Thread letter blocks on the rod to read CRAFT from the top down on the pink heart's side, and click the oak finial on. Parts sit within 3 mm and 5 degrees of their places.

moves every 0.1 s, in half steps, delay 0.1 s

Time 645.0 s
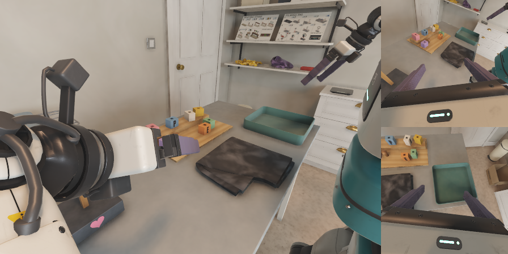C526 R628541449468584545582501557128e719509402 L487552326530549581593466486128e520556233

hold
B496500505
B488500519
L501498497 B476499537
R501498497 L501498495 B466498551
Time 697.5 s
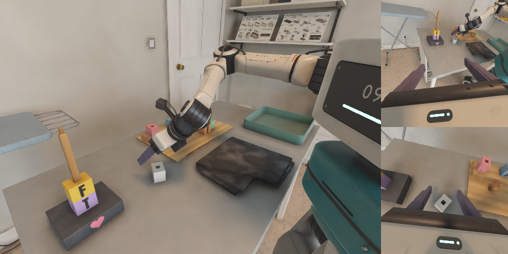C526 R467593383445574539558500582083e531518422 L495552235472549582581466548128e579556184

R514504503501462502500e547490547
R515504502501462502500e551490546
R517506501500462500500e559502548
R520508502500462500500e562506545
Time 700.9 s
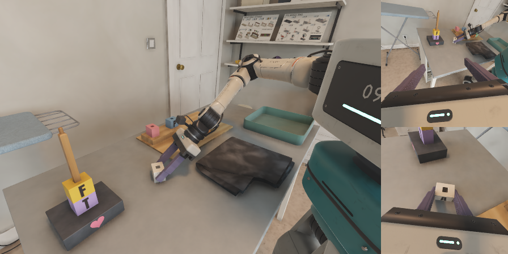C526 R471610378433570476466500594053e561527444 L495552235472549582581466548128e579556183

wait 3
R500484500
R500464500
R500438496500502500500
R500420488500508500500
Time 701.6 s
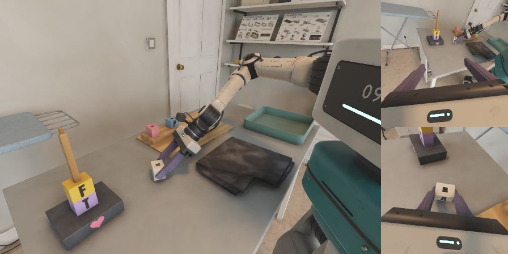C526 R471606378433570476466500594053e562525444 L495552235472549582581466548128e579556183

R501410474500516500500e486472497
R500408461502526499500e460470484
R499410452502532499500e435472469
R497414448500536500500e418466453
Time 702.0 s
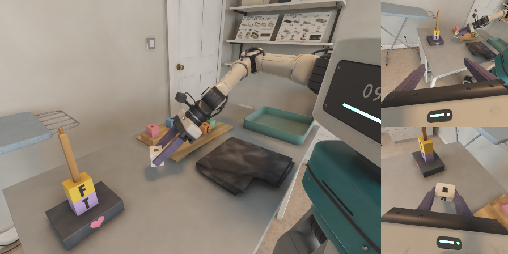C526 R471587373431571484477500597053e559520443 L495552235472549582581466548128e579556184

R493414449500538500500e406458437
R487416452500540500500e406454425
R482420455500540500500e414446414
R479424457501538502500
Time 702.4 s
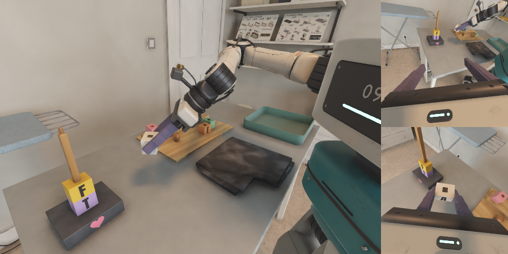C526 R470568362430571504505500600053e541511431 L495551235472549582581466548128e579556183

R474422460501538502500
R469424463500538500500
R462426467500536500500
R455430471501536502500
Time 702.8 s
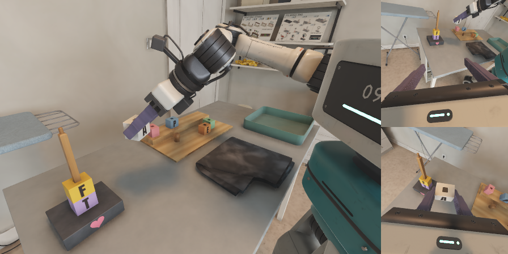C526 R465554355433571522531500595053e526501410 L495552235472549582581466548128e579556183

R451436476501534502500
R453444479501530502500e487462417
R461460486499522503500e499460436
R472472491499514503500e502474457
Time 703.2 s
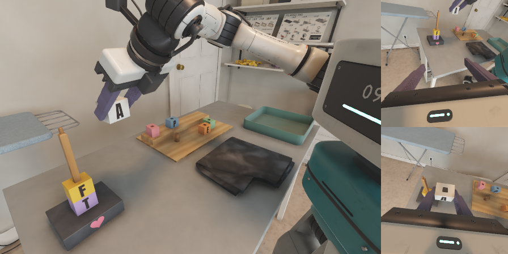C526 R454538348443571541557499582053e521493390 L495552235472550582581466548128e579556183

R485488498
hold
R499500503
hold
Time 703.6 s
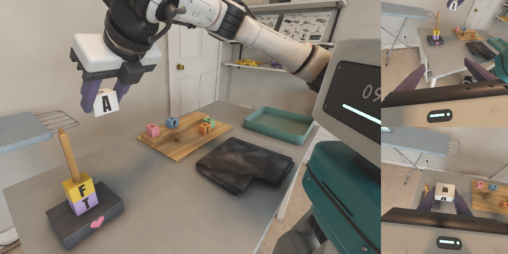C526 R451534347445571544563500578053e521490384 L495552235472549582581466548128e579556183

R500500500500502500500
hold
R491500496
R476500491
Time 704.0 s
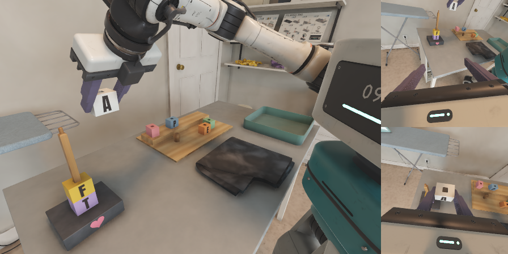C526 R451534347445571545563500578053e521490384 L495552235472549582581466548128e579556183

R457500483
R437500472501498502500
R426502470
R427506471
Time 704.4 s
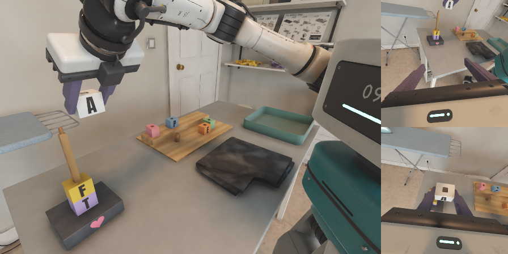C526 R442534344446571545563499577053e519492376 L495551235472549582581466548128e579556183

R444514477
R468522486
R487528494
R497526499
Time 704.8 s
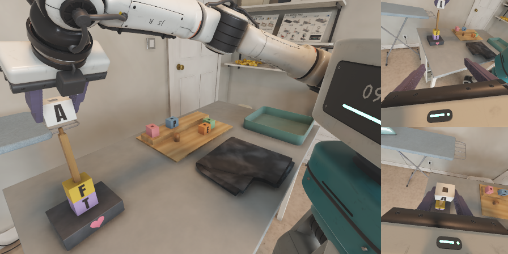C526 R430537339445571545563499578053e518497364 L495552235472549582581466548128e579556183

R500526500
R500524500
R500524500
R500524500
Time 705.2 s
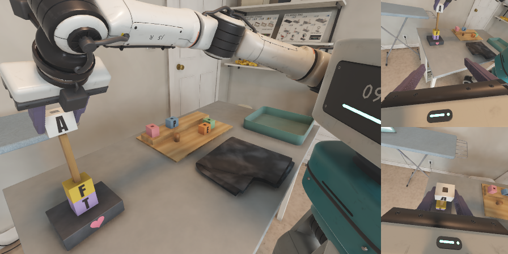C526 R430543339445570545562500578053e517499365 L495552235472549582581466548128e579556183

R500530500
R500540500
R500552500
R500568500
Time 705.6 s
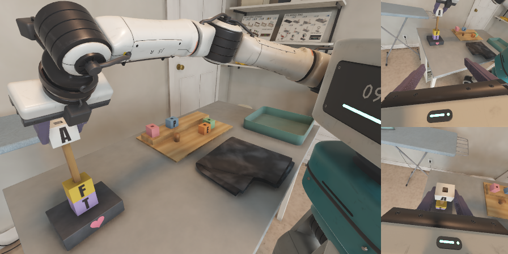C526 R429549339445570545563500578053e516502366 L495552235472549582581466548128e579556183

R500576500
R500580500
R500572500
R500560500
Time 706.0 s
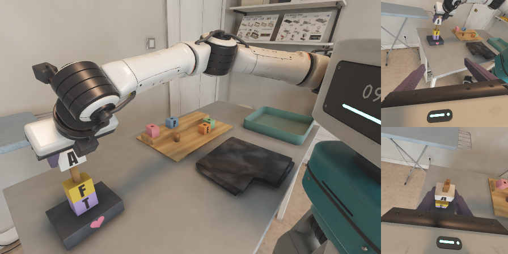C526 R429564339445570545563500578053e514510366 L495552235472549582581466548128e579556183

R500544500
R500530500
R500518500500500500526
hold
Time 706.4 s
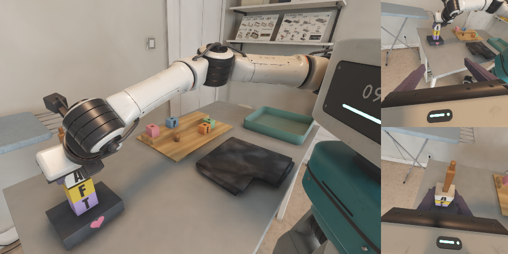C526 R429576339445570545563500578053e514515366 L495552235472549582581466548128e579556183

hold
hold
hold
hold
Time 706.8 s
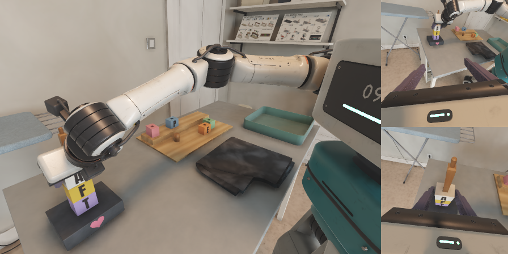C526 R430577339445570545563500578066e514516366 L495552235472549582581466548128e579556183

hold
hold
R502482499
R503462498
R502438496
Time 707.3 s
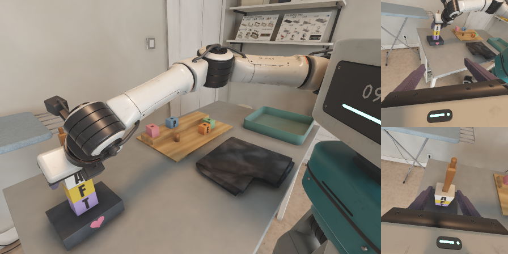C526 R430576339445570545563500578079e514515366 L495552235472549582581466548128e579556183

R504420495
R507406496
R509402495
R506402494
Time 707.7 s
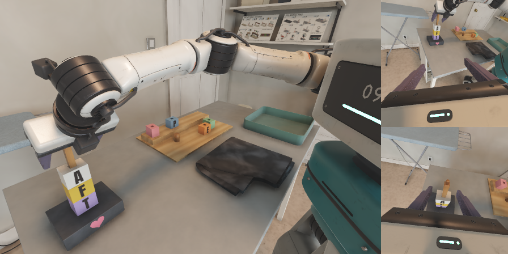C526 R431559338444570545563500578079e515507367 L495552235472549582581466548128e579556183

R502404496500498500500
R492412507500492500500
R477426521500484500503
R459462536500474500500
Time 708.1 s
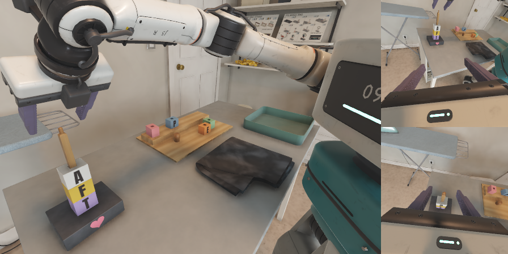C526 R431539338443570543560500580079e517497366 L495552235472549582581466548128e579556183

R450498549500466500500
R455520557500462500500
R467524562498462501500
R483526569498462501500
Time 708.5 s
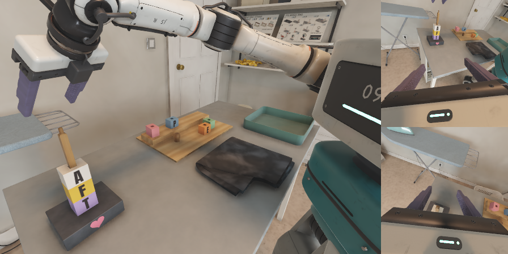C526 R422535348435571529540499592082e518496381 L495552235472549582581466548128e579556183

R497530574500462500500
R513536581500462500500e545520622
R527538584500464500500e559526623
R541536588499466498500
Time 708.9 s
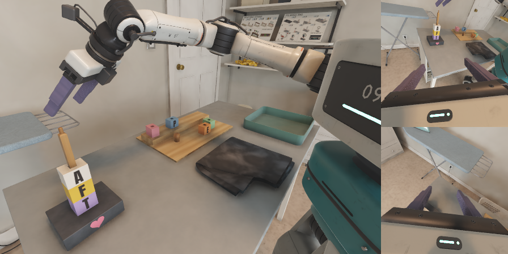C526 R420541361430570511516500599082e524501407 L495552235472549582581466548128e579556184

R547538586499470498500
R552538583499474498500
R555538581499476498500
R560534581500478500500
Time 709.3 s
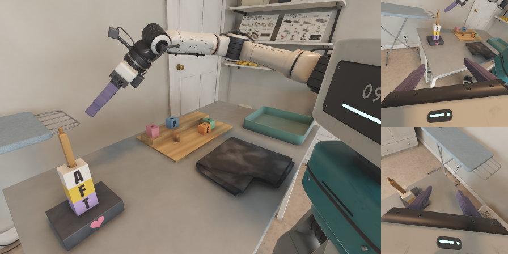C526 R429549380429570494491500600082e540508430 L495552235472549582581466548128e579556184

R563534579500478500500
R565534578501480497500
R567536577501482497500
R567534577500482500500
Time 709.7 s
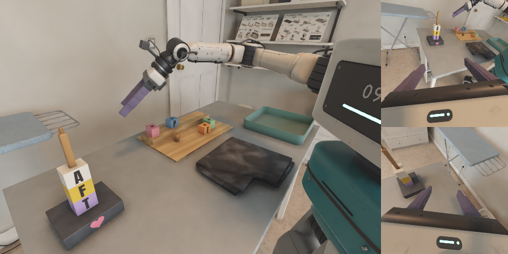C526 R445558400432570481473500596082e559515443 L495551235472549582581466548128e579556184

R568534576500482500500
R570534575500484500500
R572534574501484497500
R573534575501484497500
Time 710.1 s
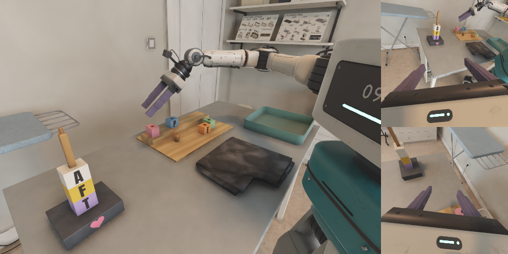C526 R460565416434570472461500592082e578520449 L495552235472549582581466548128e579556184

R573532575500486500500
R574532573500486500500
R574532573502486499500
R574532573502486499500e546510498 Le500500500
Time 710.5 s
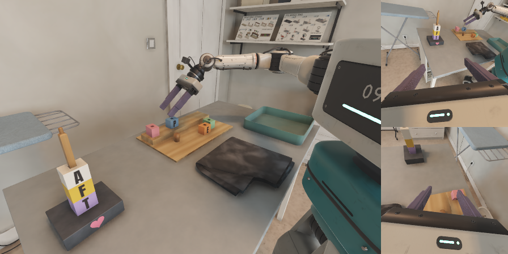C526 R474571431437570466453500588082e593521450 L495552235472549582581466548128e579556184

R575534571500488500500
R574532573500488500500
R576534573501488497500
R575532571501488497500
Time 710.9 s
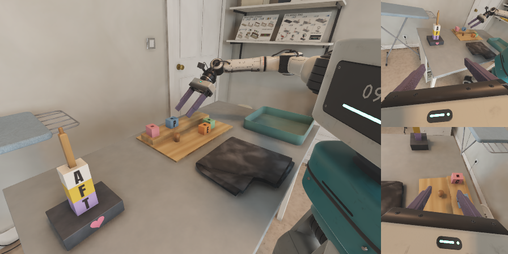C526 R493579448441570460443500582082e602523449 L495552235472549582581466548128e579556184

R577532570502490499500
R575530571500490500500
R575532571500490500500
R575532571502490499500
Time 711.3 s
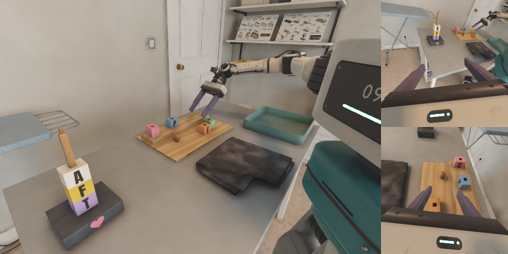C526 R510586464445570455437500577082e605523449 L495552235472549582581466548128e579556183

R576532569502492499500
R564526557500492500500
R547520544499494498500
R538518536501496497500
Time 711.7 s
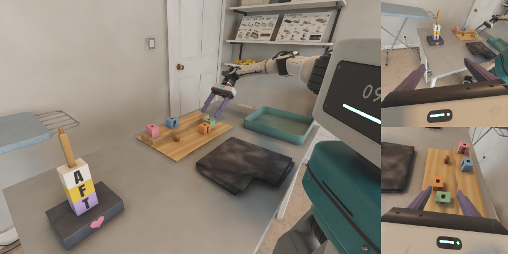C526 R526592478448570451432500573082e599523450 L495551235472549582581466548128e579556183

R537516534502496499500
R524510525
R507504512
hold
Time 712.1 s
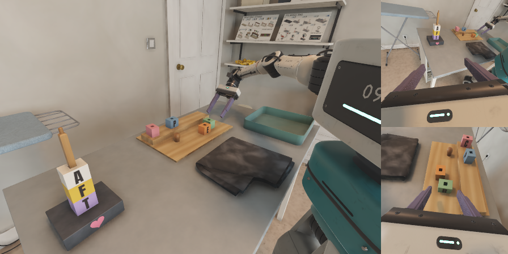C526 R533595485450570450430500571082e587525450 L495552235472549582581466548128e579556184

hold
R499502498
R493510492
R486518488
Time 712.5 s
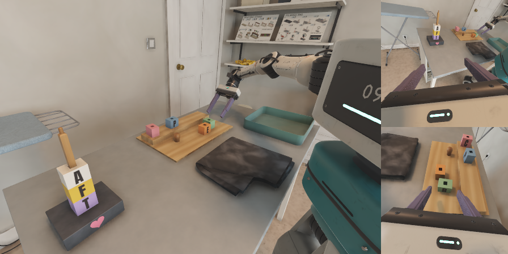C526 R533595485450571450430500571082e586525450 L495552235472549582581466548128e579556183

R479528480
R474536476
R473536474
R475534478
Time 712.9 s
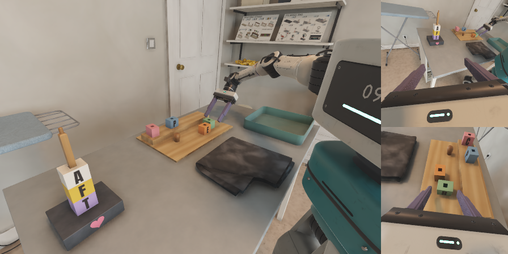C526 R529601481450570450430500571082e587525450 L495552235472549582581466548128e579556183

R480526482
R487520487
R493510492
hold
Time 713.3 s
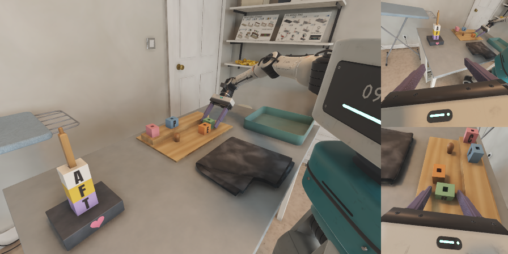C526 R524607477450570450430500571082e586525450 L495552235472549582581466548128e579556183

hold
R500500500500500500460
R500500500500498500460
R500500500500498500460
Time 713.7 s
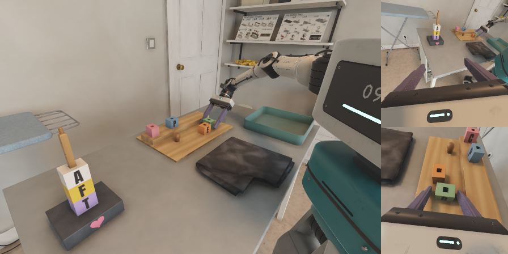C526 R524608477450571450430500571082e586525450 L495552235472549582581466548128e579556183

R500500500500500500463
hold
hold
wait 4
R499484503
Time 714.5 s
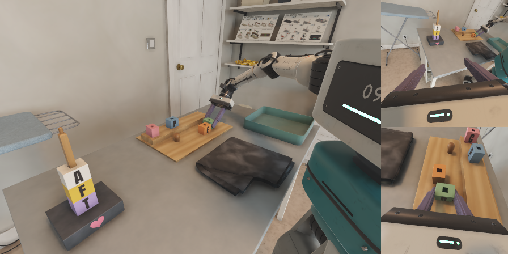C526 R524608477450570450429500571053e586525450 L495552235472549582581466548128e579556183

R499466503
R499442498
R497426495
R484418489500502500500
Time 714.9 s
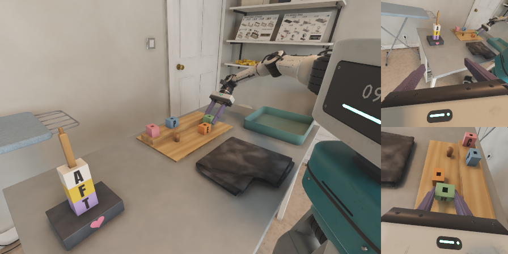C526 R524601477450571450429500571053e592524450 L495552235472549582581466548128e579556183

R469420479500504500500
R447430466500508500500
R429440456498510501500
R424446450498512501500
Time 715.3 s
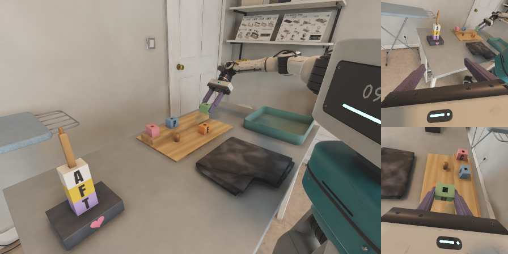C526 R519585474449571452431500573053e601522449 L495552235472549582581466548128e579556183

R423450448498512501500
R423450448500514500500
R422450447500514500500
R423450446499514503500
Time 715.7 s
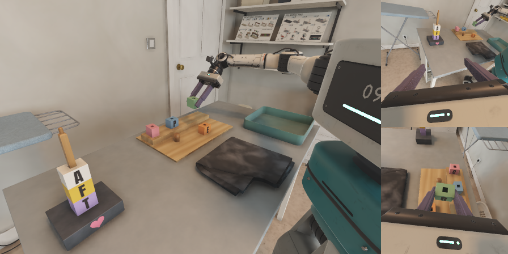C526 R500572462444571457439500579053e601521450 L495552235472549582581466548128e579556183

R425450445499516503500
R426450442498516501500
R427452441500516500500
R427454441500518500500
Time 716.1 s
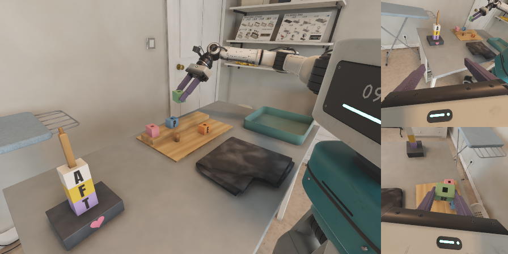C526 R483561449439571464449500586053e595520450 L495552235472549582581466548128e579556183

R428452438498520501500
R430454434498520501500
R432456433501522502500
R434458432501522502500
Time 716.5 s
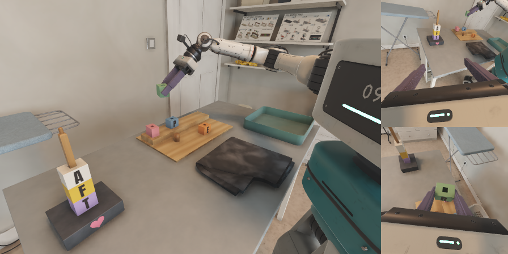C526 R469553438436571471460500592053e585519450 L495552235472549582581466548128e579556183

R436458431498524501500
R440460426498526501500
R443464424500528500500e425472475
R446466421500528500500e420468468
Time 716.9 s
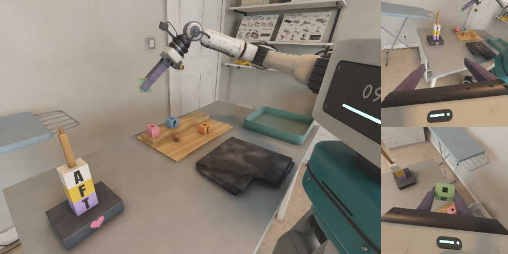C526 R453542421431571485479500598053e570517447 L495552235472549582581466548128e579556183

R452466419500530500500
R459472415500534500500
R464476412499536503500
R472480410499536503500
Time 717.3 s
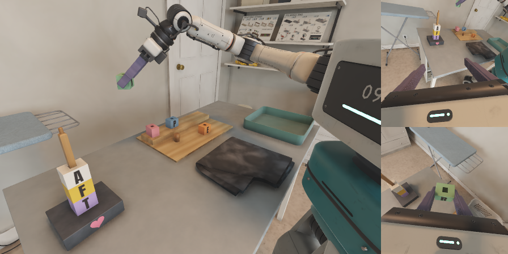C526 R444536405430571499498500600053e551510439 L495552235472549582581466548128e579556183

R482486411500536500500
R492492412500536500500
R499496409500536500500e434466409
R508500412500536500500e444460403
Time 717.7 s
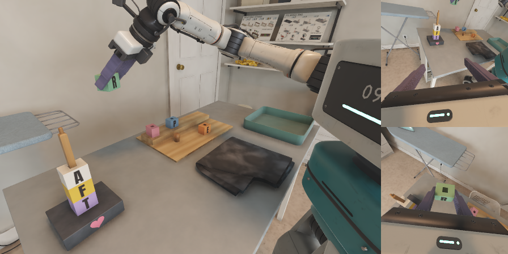C526 R438532383432571520528500596053e534504422 L495552235472549582581466548128e579556183

R514504415500536500500e452468400
R519508423498532501500
R521508434498528501500
R520508451500522500500
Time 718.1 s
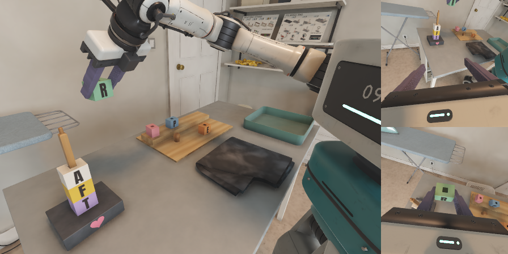C526 R440533365440571537553500585053e523497401 L495552235472549582581466548128e579556183

R516508465500514500500
R509506480500508500500
hold
R500500500
